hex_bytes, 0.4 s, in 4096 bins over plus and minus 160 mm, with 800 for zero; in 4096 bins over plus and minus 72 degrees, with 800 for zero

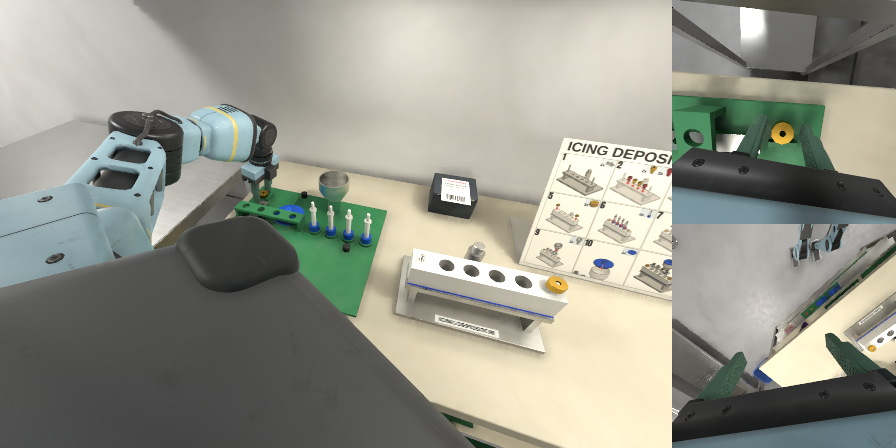R 424 104 -125, 0 100 0, -67 0 75, 110. L -232 505 694, -15 98 8, 45 0 89, 46. Base. Head 48 43. Camera 1408, 0 68 74, 100 0 0

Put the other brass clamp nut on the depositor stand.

8008008008008008000007FE804802800800800D92800800800800800
